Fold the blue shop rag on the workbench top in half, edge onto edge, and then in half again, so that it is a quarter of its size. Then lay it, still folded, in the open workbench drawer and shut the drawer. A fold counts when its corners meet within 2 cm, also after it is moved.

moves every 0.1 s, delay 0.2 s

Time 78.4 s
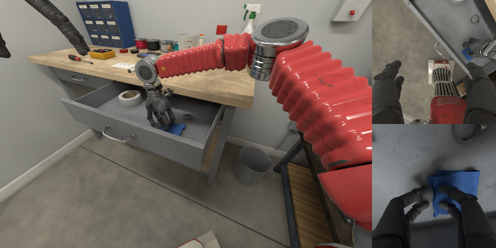C541 R473592351506600497587494451018t518483647i518517647m482517647r482482646e547516331 L422515326500600500593500537126t518574647i518426647m482426647r482574647e404477248

Rt500511496i500484494m500485494r500515494
Rt500516492i500477489m500477489r500522489
R501502500t500522488i500470482m500471483r500529483
Rt500524485i500467478m500467478r500534478
R501502499i500467478
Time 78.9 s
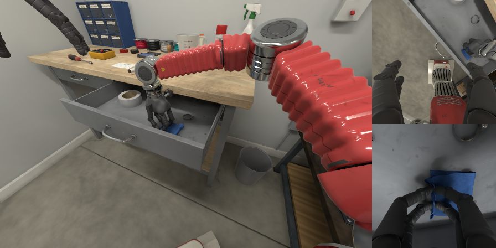C541 R473593351506600497587494451000t518492645i518507644m482508643r482491644e547516331 L422515325500600500593500537126t518574647i518426647m482426647r482574647e404477248

R501503499m500467478
Rt500523486
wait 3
R502496500
R503489500500501500500
R504491501500504500500
R505496502500505500500
R504499502500503500500
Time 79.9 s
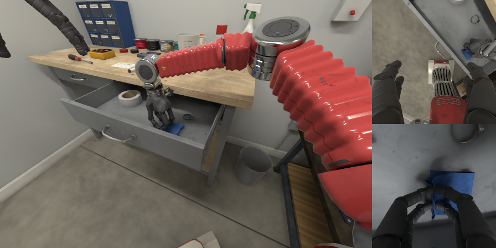C541 R474590351505600497586494449000t518492644i518507643m482507643r482491644e548515331 L422515325500600500593500537126t518574647i518426647m482426647r482574647e404477248

hold
hold
hold
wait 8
R501489498501501500500
R502479497503501499500
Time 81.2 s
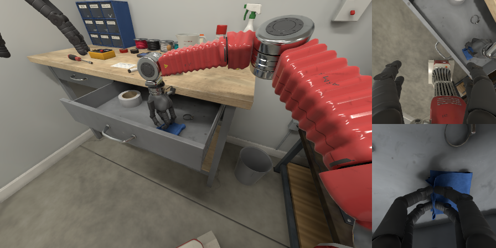C541 R475590352505600497584494446000t518492644i518507643m482507643r482491644e549515331 L422515325500600500593500537126t518574647i518426647m482426647r482574647e404477248

R504474497503501498500
R506477497503502498500
R507486499503504499500
R506497501504505499500
R502509502503504499500
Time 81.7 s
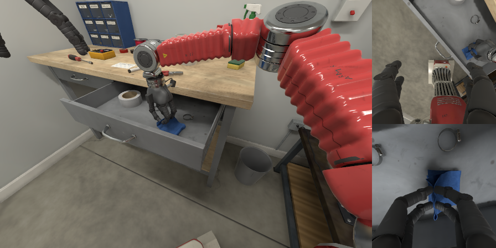C541 R477581351507600502582495444000t518492644i518507643m482507643r482491644e551509329 L422515325500600500593500537126t518574647i518426647m482426647r482574647e404477248

R499518502
R498520502500501500500
R498516502
R499508500
hold
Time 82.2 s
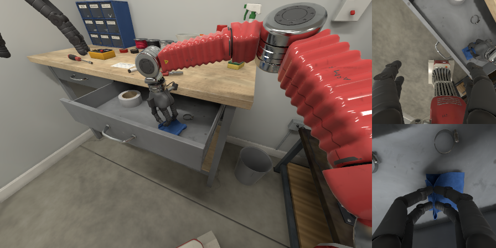C541 R477587352508600504579496439000t518492644i518507643m482507643r482491644e550511330 L422515325500600500593500537126t518574647i518426647m482426647r482574647e404477248

R500499499
hold
hold
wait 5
R500493498
R500488497498498501500
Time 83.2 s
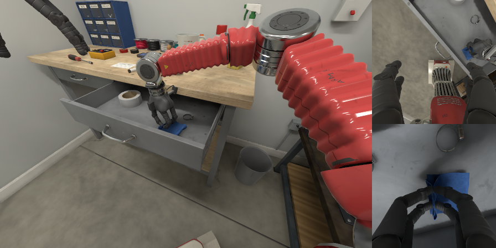C541 R477590353508600505579496439000t518492644i518507643m482507643r482491644e550513330 L422515325500600500593500537126t518574647i518426647m482426647r482574647e404477248

R499492496496497502500
R499501497495497502500
R499506498496497502500
R499507499497499501500
R500504499
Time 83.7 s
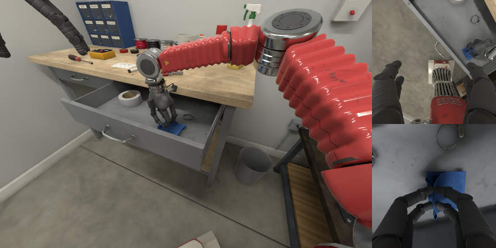C541 R476588351506600499582495443000t518492644i518507643m482507643r482491644e551514331 L422515325500600500593500537126t518574647i518426647m482426647r482574647e404477248

hold
hold
Rt500521488i500470481m500470481r500531481
R500498500t500519490i500473484m500473484r500528484e500497500
R500496500503500503500t500513494i500480490m500480490r500521490e505493498
R501494499507500505500t500502499i500495498m500495498r500506498e513492498
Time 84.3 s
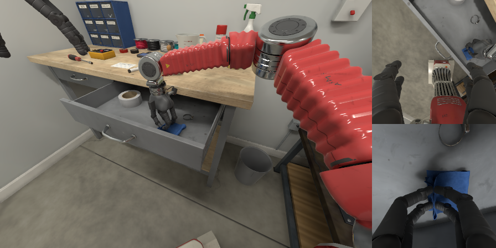C541 R476590351505600497582494443000t518492644i518507643m482507643r482491644e550515331 L422515326500600500593500537126t518574647i518426647m482426647r482574647e404477248

R502493499510500506500t500492502i500508503m500508503r500493503e516492498
R501493500510500506500t500493502e516491497
R502493500509499506500t500490502i500514503m500512503r500489503
R503496501508499505500t500497501i500505501m500505501r500496501
R502496503508499505500t500496500i500505500m500505500r500496500
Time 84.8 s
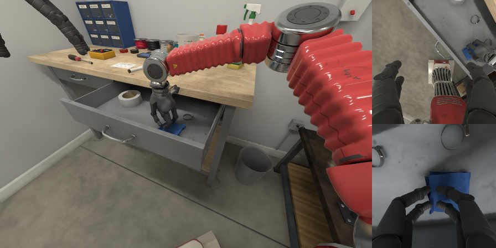C541 R476587352494599513582512444014t518484646i518515646m482515646r482485647e558510330 L422515325500600500593500537126t518574647i518426647m482426647r482574647e404477248

R501497503507500504500t500496500i500504500m500504500r500495500
R497499505505500503500m500504500
R494501507503500503500i500503500r500497500
R492503507
R492503505
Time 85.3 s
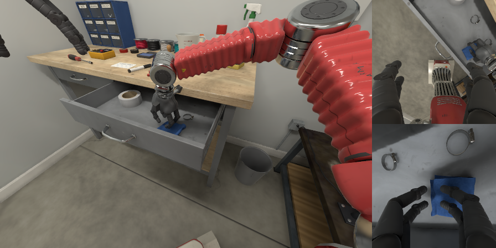C541 R475587355487596524581524447027t518478647i518521647m482521647r482478647e562509329 L422514325500600500593500537126t518574647i518426647m482426647r482574647e404477248

R493505503
R496505502
R499503502
R500500500
hold
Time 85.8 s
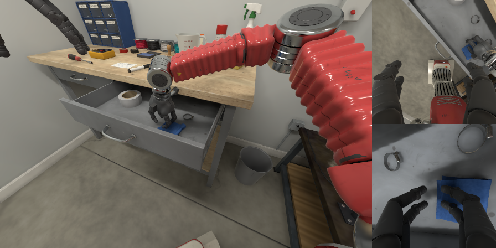C541 R472590357487596524581524447027t518478647i518522647m482521646r482478647e558511330 L422514325500600500593500537126t518574647i518426647m482426647r482574647e404477248

R500497499
R500489498499500499500m500502501
R500478497498499498500
R502468493497498496500m500501500
R504464488495496496500e498484494
R506461483492494495500e501483493
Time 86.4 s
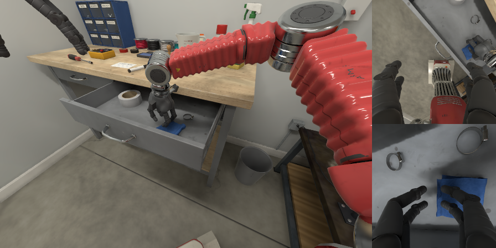C541 R472585357488597522582522447027t518478647i518522647m482522647r482478647e558510330 L422515325500600500593500537126t518574647i518426647m482426647r482574647e404477248

R507461481491493495500
R507462481492492495500
R507465482492493495500
R505470485493495496500
R504477488495496497500
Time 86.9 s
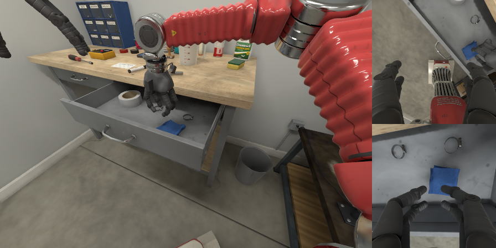C541 R476564347496600507589507456027t518478647i518522647m482522647r482478647e558501326 L422515326500600500593500537126t518574647i518426647m482426647r482574647e404477248

R503487493497497498500
hold
hold
hold
R496498489
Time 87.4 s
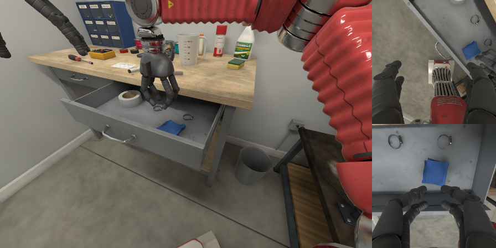C541 R477556343500600500592500461027t518478647i518522647m482523647r482478647e558499325 L422515326500600500593500537126t518574647i518426647m482426647r482574647e404477248

R490498477
R485498467
R482499460e486489493
R481499456
R480500455
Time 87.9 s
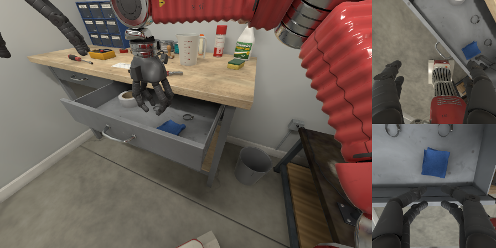C541 R473556332500600500592500461027t518478647i518522647m482523647r482478647e555498324 L422515326500600500593500537126t518574647i518426647m482426647r482574647e404477248

R480507456
R482516461
R489527475
R496533489
R501531501
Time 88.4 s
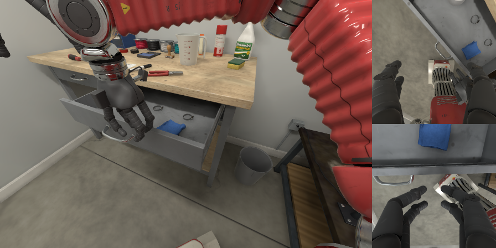C541 R463561310500600500592500461027t518478647i518522647m482522647r482478647e544493320 L422515325500600500593500537126t518574647i518426647m482426647r482574647e404477248

R504525508501500500500e501508505
R507517514502500500500
R509511519504500499500
R512508524506500497500
R513506527509500496500
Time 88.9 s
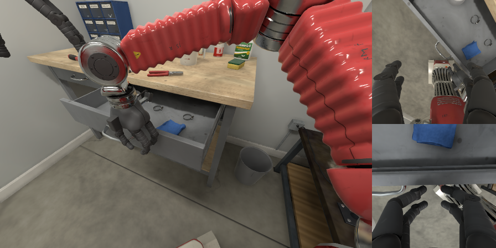C541 R464576313500600502592501460027t518478647i518522647m482522647r482478647e543498323 L422515325500600500593500537126t518574647i518426647m482426647r482574647e404477248

R515506533513500495500
R515505533514500494500
R515503532515500493500t501499500
R515502531515500493500i500501501
R515502532515500493500
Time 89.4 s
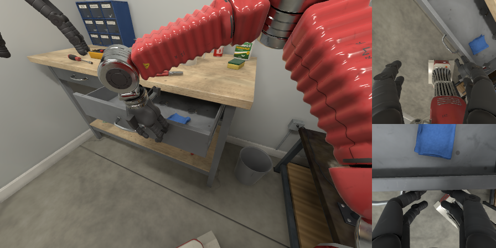C541 R472580331510596525592500460027t518478647i518521646m482522647r482478647e543497322 L422515326500600500593500537126t518574647i518426647m482426647r482574647e404477248

R515502533516500493500
R515502533516500494500e493496496
R516501533515500494500i500502501e493496496
R516501534515500494500
R516501535516500493500
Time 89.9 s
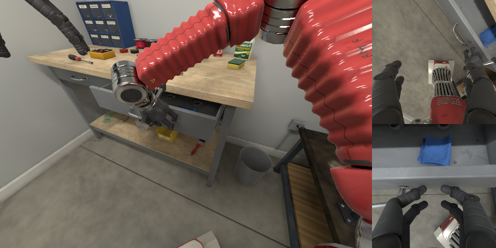C541 R479581347520585548592500461027t519478647i518521647m482522647r482478647e541495321 L422515325500600500593500537126t518574647i518426647m482426647r482574647e404477248

R516502535516500493500i500502500e496512506
R516502535515500493500e503521513
R515502532513501494500e506525515
R514501530513501495500e507525514
R511501523510500496500i500501500e504518509
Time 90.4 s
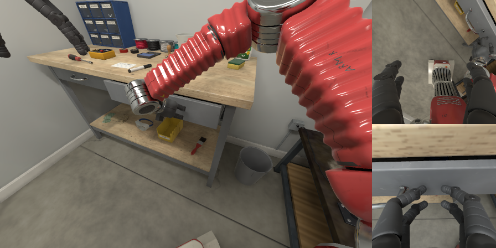C541 R488583368531563571592500460029t519478647i518522647m482522647r482478647e539502324 L422515326500600500593500537126t518574647i518426647m482426647r482574647e404477248

R509500517508500497500i500499500
R505499509505500498500t500501500
hold
hold
hold
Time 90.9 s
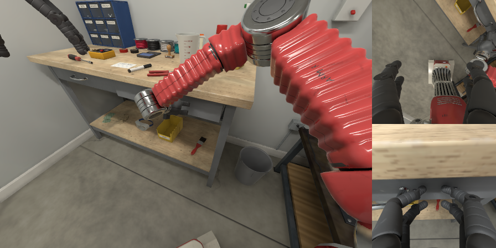C541 R491583376534553578592500460028t519478647i518522647m482522647r482478647e540506327 L422514325500600500593500537126t518574647i518426647m482426647r482574647e404477248

hold
R501500502e504505503
R502500504e505507504
R503500506t499499500e506507504
R504500506e509509505
R504500506
R503500506
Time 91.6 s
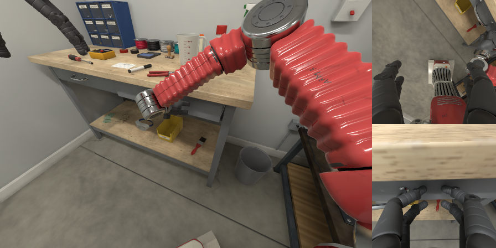C541 R492583378534553578592500460027t518479646i518522646m482522647r482478647e542510329 L422515326500600500593500537126t518574647i518426647m482426647r482574647e404477248

R503498505t501500500i500501501
R503498504
R503498505
R502499505
R502498504i500500499
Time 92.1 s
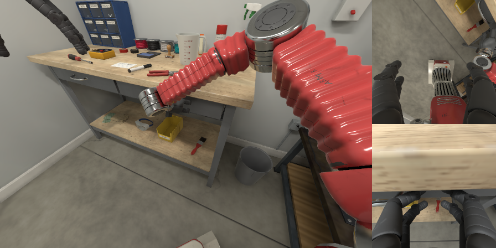C541 R493583381534553578592500460029t518478646i518522647m482523647r482478647e544510329 L422514325500600500593500537126t518574647i518426647m482426647r482574647e404477248

R503498505
R504498507i500499500
R501498499
hold
R500499500
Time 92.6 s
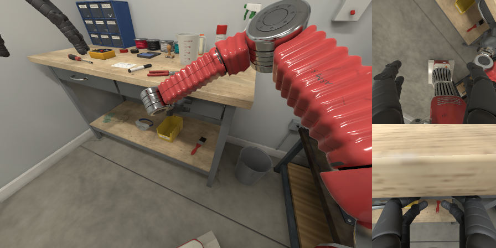C541 R494583382534553578592500460029t518478646i518523646m482523647r482478647e544510329 L422514325500600500593500537126t518574647i518426647m482426647r482574647e404477248

hold
hold
hold
R496495490498500501500t500498501i500502500m500501500r500498500
R491492480495500502500t500497501
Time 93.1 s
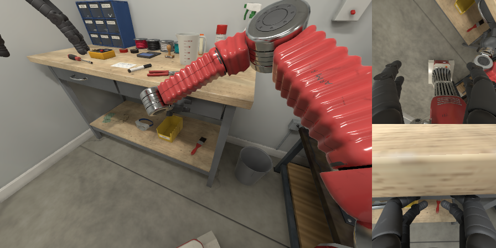C541 R494583382534553578592500460028t519478646i518522647m482523647r482478647e544510329 L422514325500600500593500537126t518574647i518426647m482426647r482574647e404477248

R488489473494499503500t500496500i500504500m500504500r500496500
R488488471493500503500t500499500i500501500m500501500r500499500
R488486472492500503500t500497500i500504500m500504500r500496500
R489485475493500503500t500499500i500501500m500501500r500498500
R491485479493500503500t500496500i500505500m500505500r500495500
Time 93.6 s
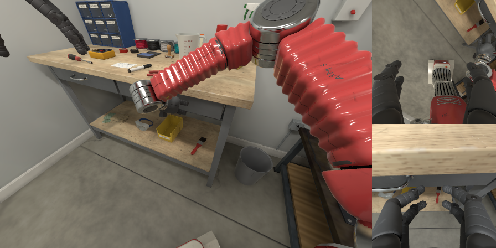C541 R488579370531562572592500460034t519475647i518525647m482525647r482475647e544507328 L422514325500600500593500537126t518574647i518426647m482426647r482574647e404477248

R493486483494500503500t500499500i500501500m500501500r500499500
R494485486494500503500t500496500i500504500m500504500r500496500
R495485486493500503500t500499500i500501500m500501500r500499500
R495484486493500503500t500496500i500504500m500504500r500496500
R495484487494501503500t500499500i500501500m500501500r500499500
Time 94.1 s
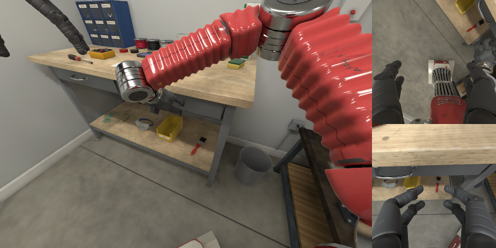C541 R484572359527572564592500461042t519471647i518529647m482529647r482471647e545503326 L422514325500600500593500537126t518574647i518426647m482426647r482574647e404477248

R495484487493501503500t500496500i500504500m500504500r500496500
R495485487494500503500t500494500i500507500m500507500r500493500
R497491492496500502500t500492500i500508500m500508500r500492500
hold
hold
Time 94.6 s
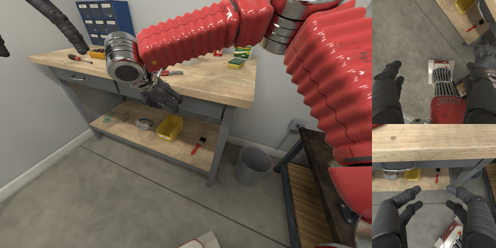C541 R481565352523581554592501460056t519464647i518536647m482536647r482464647e547500325 L422514325500600500593500537126t518574647i518426647m482426647r482574647e404477248

hold
hold
R500498499
hold
hold
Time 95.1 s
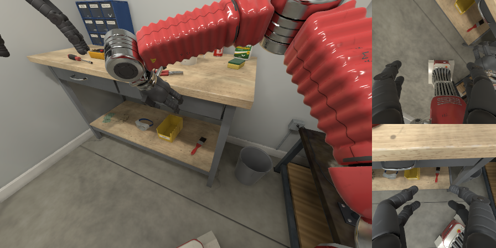C541 R481565352523581554592500460062t519461647i518539647m482539647r482461647e547500325 L422514325500600500593500537126t518574647i518426647m482426647r482574647e404477248

hold
hold
hold
